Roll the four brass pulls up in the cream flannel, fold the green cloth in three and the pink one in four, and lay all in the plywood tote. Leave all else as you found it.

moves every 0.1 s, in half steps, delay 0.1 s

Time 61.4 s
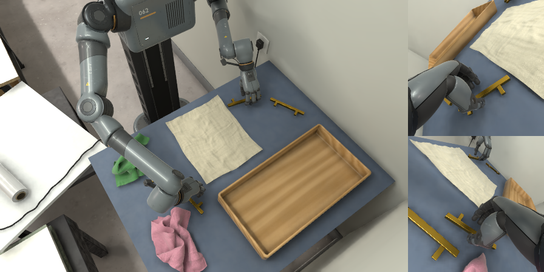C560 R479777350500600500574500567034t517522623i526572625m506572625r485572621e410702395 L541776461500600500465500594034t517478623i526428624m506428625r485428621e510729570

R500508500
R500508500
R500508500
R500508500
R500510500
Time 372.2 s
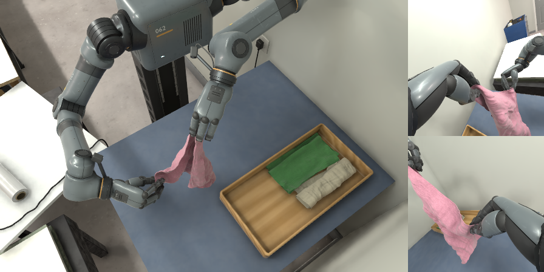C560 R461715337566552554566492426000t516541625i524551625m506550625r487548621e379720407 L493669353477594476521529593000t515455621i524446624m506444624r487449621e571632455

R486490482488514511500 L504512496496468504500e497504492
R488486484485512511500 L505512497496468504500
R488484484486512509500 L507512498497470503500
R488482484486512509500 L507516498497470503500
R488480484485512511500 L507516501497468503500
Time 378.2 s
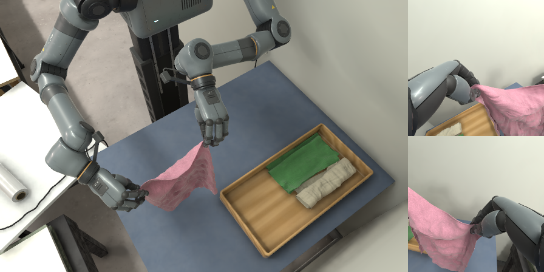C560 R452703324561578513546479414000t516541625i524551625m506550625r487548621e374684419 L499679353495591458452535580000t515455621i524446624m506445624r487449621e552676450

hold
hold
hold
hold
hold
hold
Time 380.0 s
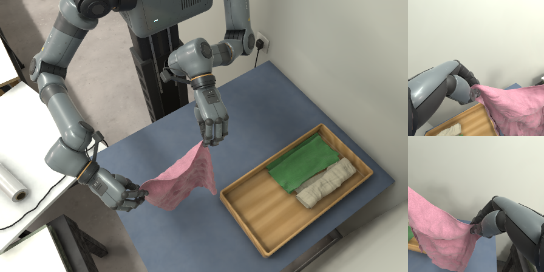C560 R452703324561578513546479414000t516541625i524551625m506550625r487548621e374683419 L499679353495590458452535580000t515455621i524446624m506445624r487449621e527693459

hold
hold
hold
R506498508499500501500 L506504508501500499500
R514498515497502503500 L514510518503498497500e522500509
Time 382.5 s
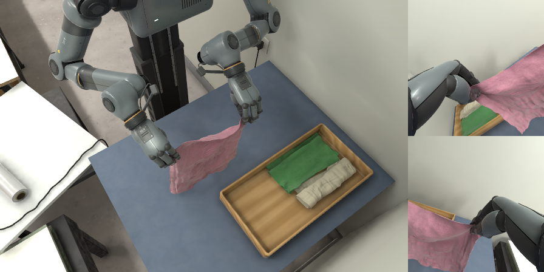C560 R473699350540591491542474413000t516541624i524551625m506549625r487548621e382692433 L528699383514596477451527583000t516455621i524446624m506445624r487449621e552694486

hold
hold
hold
hold
hold
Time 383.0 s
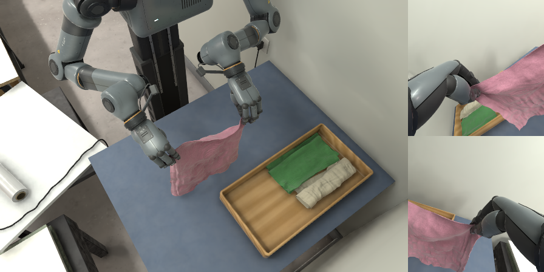C560 R473699350540591491542474413000t516541624i524551625m506549625r487548621e382692433 L528699383514596477451527583000t516455621i524446624m506445624r487449621e552694486

hold
hold
hold
hold
hold
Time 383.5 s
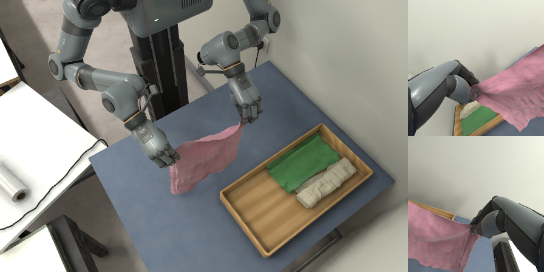C560 R473699350540591491542474413000t516541624i524551625m506549625r487548621e382692433 L527699383514596477451527583000t516455621i524446624m506445624r487449621e552694486

hold
hold
hold
hold
hold
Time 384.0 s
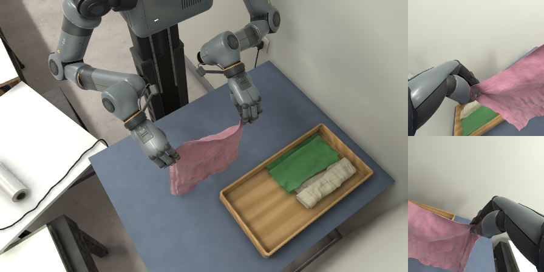C560 R473699350540591491542474413000t516541624i524551625m506549625r487548621e382692433 L527699383514596477451527583000t516455621i524446624m506445624r487449621e552694486

hold
R504504493 L505504494
R508510485 L510510485
R511518478 L516518479
R511522475 L517522478
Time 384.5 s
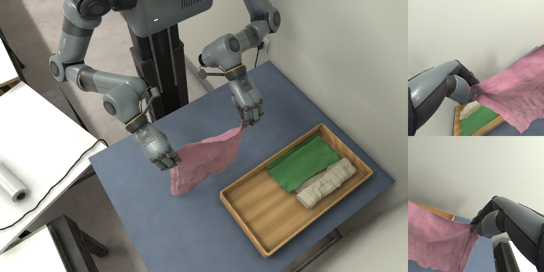C560 R475701347540591491542474413000t516541624i524551625m506549625r487548621e384693431 L530701380514596477451527583000t516455621i524446624m506445624r487449621e553693485

R509522481 L513524482
R504522490501498501500 L508522491
R499522499 L504522501
R493522505 L499522507
R489520512 L494522516
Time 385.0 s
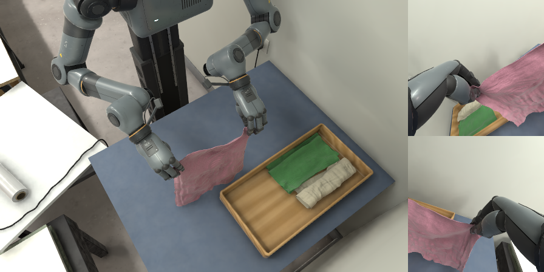C560 R475707345539592492543474413000t516541624i524551625m506549625r487548621e384693430 L532707378514596477451527583000t516455621i524446624m506445624r487449621e553694487

R486520519501500501500 L490520523501500501500
R484518524503500503500 L486516525503500503500e500502518
R486514525 L486514525e500502516
R486512525501498501500 L486514525503500503500e498504517
R483510525503498503500 L485510526
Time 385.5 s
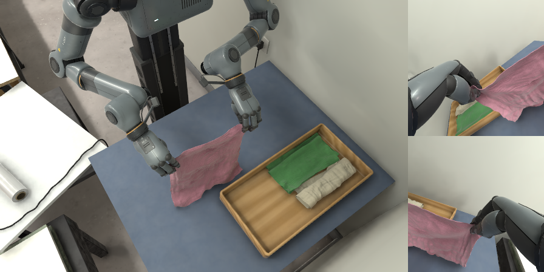C560 R471712351538592494543476413000t516541624i524551625m506549625r487548621e381692437 L528712385512597479450525583000t516455621i524446624m506445624r487449621e552695492

R483510525 L485510526504500501500
R486512525503500500500 L486512525
R487514523504500501500 L487514523501500501500
R487516521503498503500 L489516522503500503500
R487518521 L487518521
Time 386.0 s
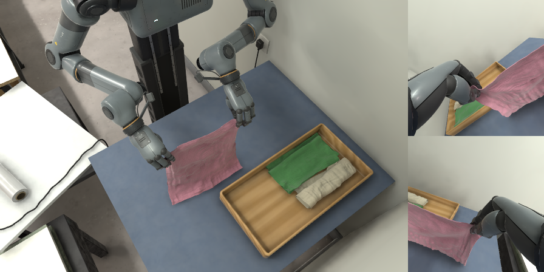C560 R468715357537593497544479413000t516541624i524551625m506549625r487548621e378690443 L524715391511597481450522584000t516455621i524446624m506445624r487449621e551696497

R488518519501500501500 L487520521503498500500
R488520519501500501500 L488520519504500501500
R488522519503498503500 L488520519
R490524520 L488522519501500501500
R490524520503500500500 L490524518501500501500
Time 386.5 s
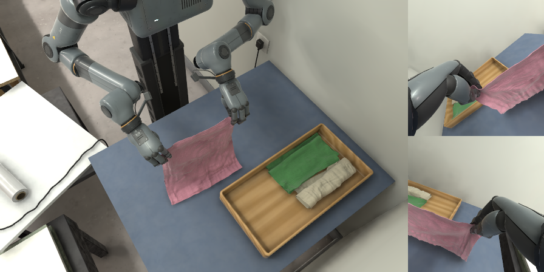C560 R464722363535594499546482413000t516541624i524551625m506549625r487548621e375687450 L521722397510598483450519584000t516455621i524446624m506445624r487449621e549696502

R491522516503500500500 L491524516503500503500e502498513
R492520512 L492520515
R494518510501500501500 L494516510
R496512507 L498512506
R497506503 L499508504
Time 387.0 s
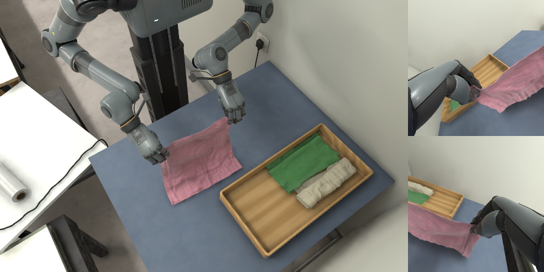C560 R462727367535594501546483413000t516541624i524551625m506549625r487548621e374685454 L519727400509598485450518585000t516455621i524446624m506445624r487449621e548696505

hold
L500500500
hold
hold
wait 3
R496506504501498501500 L496504504501500501500
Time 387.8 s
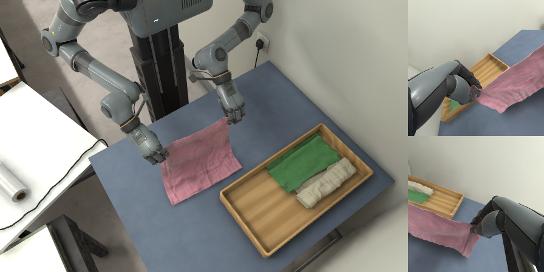C560 R462727367535594501546483413000t516541624i524551625m506549625r487548621e374685454 L519727401509598485450518585000t516455621i524446624m506445624r487449621e548696505

R492512509 L492512509
R488518513503500503500 L488518513504500501500
R484524518503500503500 L484522518504500501500
R484526521503498503500 L483524519503500503500
R484524521504498501500 L483526519504500504500
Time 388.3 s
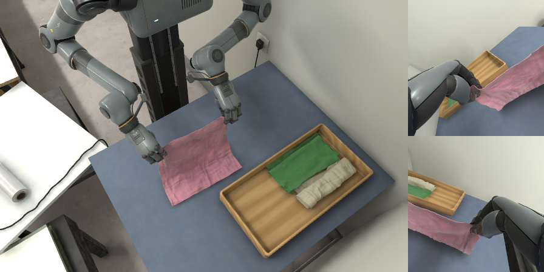C560 R459732370533594503547486413000t516541624i524551625m506549625r487548621e373683456 L515731404508599487449515585000t516455621i524446624m506445624r487449621e547697507

R483524519504498501500 L483526519506500502500
R484526518504498504500 L484524518504500501500
R484528518504498504500 L484524518504500501500
R484526518503498503500 L483524519504500504500e496500507
R484522518503498503500 L484524518504500504500e499498507
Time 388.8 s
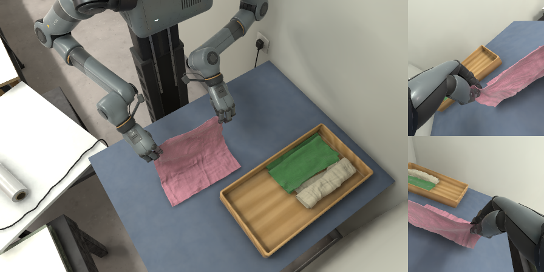C560 R454739376531595507549491413000t516541624i524551625m506549625r487548621e370680459 L511738409505600492449510586000t516455621i524446625m506445624r487449621e544697510

R485520516504500501500 L488522516504500501500
R489516512 L491516513
R493512507501500501500 L492510509501500501500
L496506504
R499500501
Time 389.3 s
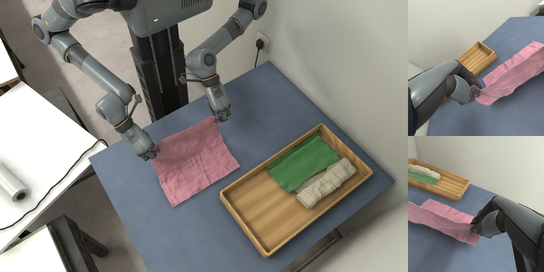C560 R451743379530595510549494413000t516541624i524551625m506549625r487548621e368677461 L508743413504600494449507586000t516455621i524446625m506445624r487449621e543697512

hold
R500500500
hold
R501500499
R502504494501498501500 L502504494501500501500
R506510490 L505512488503500503500
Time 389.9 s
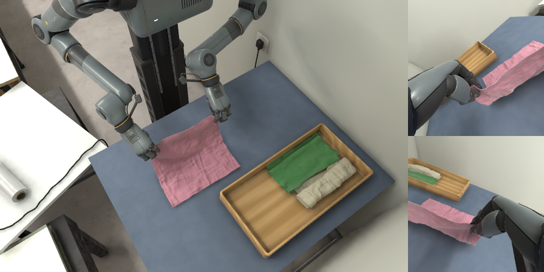C560 R451744379529595510550494413000t516541624i524551625m506549625r487548621e368678460 L508744413503600495449506586000t516455621i524446625m506445624r487449621e543697512

R510518482503498503500 L509518484503500503500
R511524478506498502500 L511522478504498501500
R513524477506498502500 L513524477506498502500
R513524477504498504500 L513524477504500504500
R513524477504498504500 L513524477504500504500
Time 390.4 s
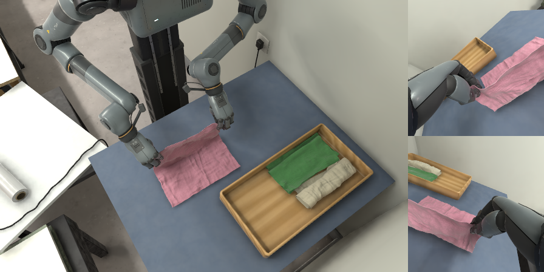C560 R454750373527595515551499414000t516541624i524551625m506550625r487548621e371683451 L511750407501600499448501586000t516455621i524446625m506445624r487449621e543698507

R513524477504498504500 L516524476506500502500
R513522477503498503500 L513524477506500502500
R514522475504498501500 L513524477504500504500e507500474
R516524476506498502500 L514522475503500503500
R516524476504498504500 L516522476504500501500
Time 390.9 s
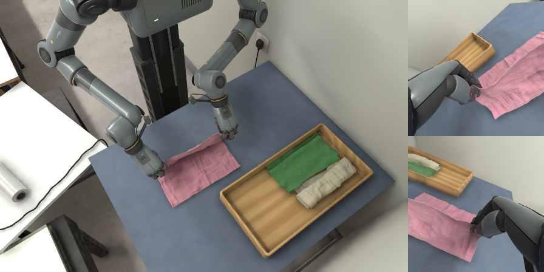C560 R458757367524595520553504415000t516541624i524551625m506550625r487548621e375687441 L514756401498600504448496586000t516455621i524446625m506445624r487449621e544699500

R513522477503498503500 L514524478506500502500
R513522477503498503500 L514524478504500504500
R514522478504498504500 L514522475503500503500
R516522476 L514522475503500503500
R514522475503500503500 L514522475503500503500
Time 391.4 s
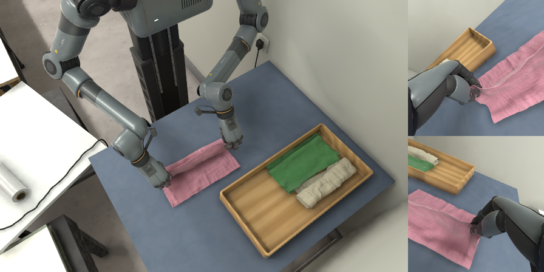C560 R462763360521595524554509416000t516541624i524551625m506550625r487548621e380691432 L518763394495600508449490585000t516455621i524446625m506445624r487449621e543699494

R514522475506498502500 L516522476504500501500
R514520478 L513520479504500501500
R512518481503500503500 L510516480503500503500
R508514485503500503500 L509512484503500503500
R506508490 L506508490
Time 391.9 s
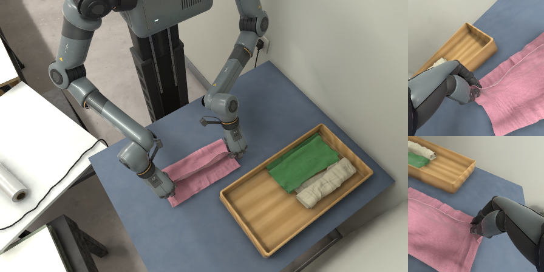C560 R465768354519594528555513417000t516541624i524551625m506550625r487548621e385693424 L522768388493599512449486585000t516455621i524446625m506445624r487449621e543699487

R504504496 L504504496
hold
hold
hold
hold
L500502500
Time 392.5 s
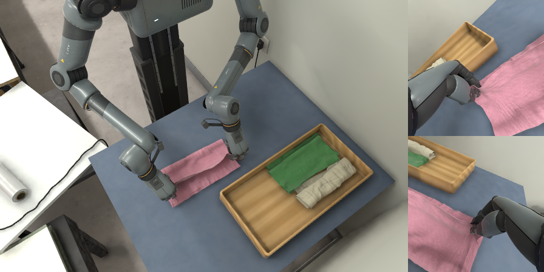C560 R465769354519594528555513417000t516541624i524551625m506550625r487548621e386693424 L522769388493599512449486585000t516455621i524446625m506445624r487449621e543699487

R503502497500500503500 L503506497
R505506494499498504500 L502508494501500501500
R508512488499498504500 L505512488
R509516484498500506500 L508518485503500500500
R510516485498500509500 L508520485
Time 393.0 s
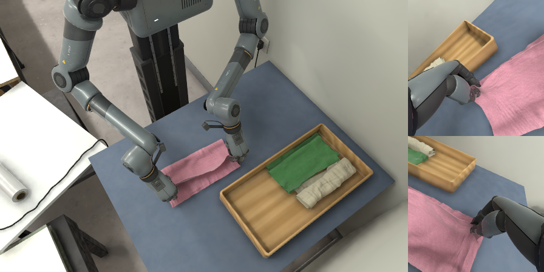C560 R466771352516595527555514418000t516541624i524551625m506550625r487548621e389694421 L523771386492599513449485585000t516455621i524446625m506445624r487449621e542698484

R509516487498500509500 L508518485501502501500
R509514487498500506500 L508516488
R509512490498500506500 L506514490501500501500
R507510493 L505512491
R504508493499500504500 L504508493
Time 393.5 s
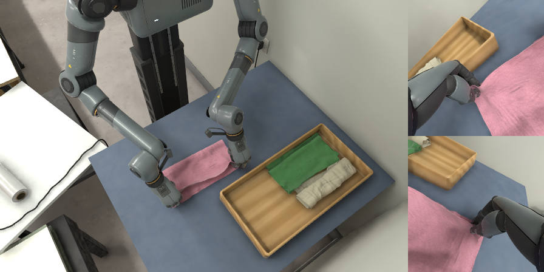C560 R469775349510596525554516417000t516541624i524551625m506550625r487548621e394696419 L525776383491599515450483585000t516455621i524446625m506444624r487449621e541698480

R501504496 L503504497
hold
hold
Rt504529487
R500500500t503523491i499487495m500494497r500501500 Lt503488495i499510496m500504498r500498500
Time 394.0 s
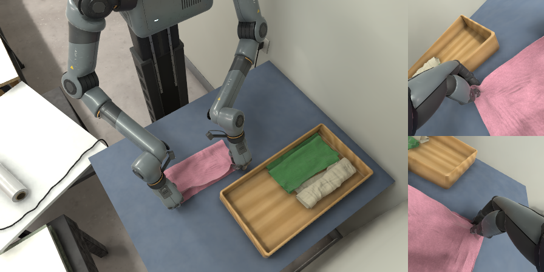C560 R469776348509596525554517417000t516541624i524551625m506550625r487548621e395696418 L526777382491599515450483585000t516455621i524446625m506444624r487449621e540698479

R501502499501500499500t501506497i500499499m500502499r499507500 L501502499t502501500i500501499m500499500r499493500e507496495
R501502496t501501499i500500499r500504500 L503500497t501509502i500497500m500498501r499493500
R502500494t500494499i501507499m500508499r499508500 L505500494t501515503i501491500m500493501r499492499
R504498493t501500499i501506501m500502500r500501500 L504498493499500499500t501511502i500495500m500497500r500496500
R506496490499500499500t502496499i501509498m500507500r500505500 L505496491t501510501i501493500m500494500r499493500
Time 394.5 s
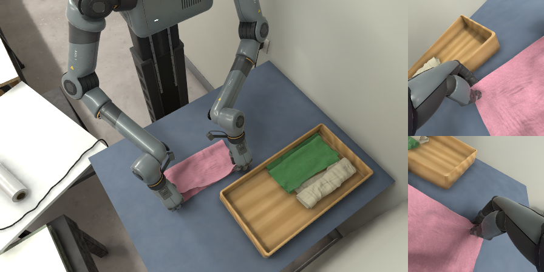C560 R469776347509596526554517417000t516539624i524552626m506553624r487553621e396696417 L526777381491598515450483585004t516462623i524442624m506442625r486442621e541697478

R508494488496500499500t501498500i500504499m500503501 L508494488497500497500t500502500i500499500m500499500r500497500
R506494490494502498500t500492500i501506499m500507500r499508500 L506494487494500498500t500503500i500496500m500496500r500495500
R505492491496502496500t500496500i500502500m500503500r500504500 L504492490494500498500i500498500
R504490493497500497500t500493500i501506501m500507500r499507500 L505490491t500502500m500495500
R504490493496500499500t500497500i500502500m500503500r500503500 L507488493497500497500i500499500m500495501
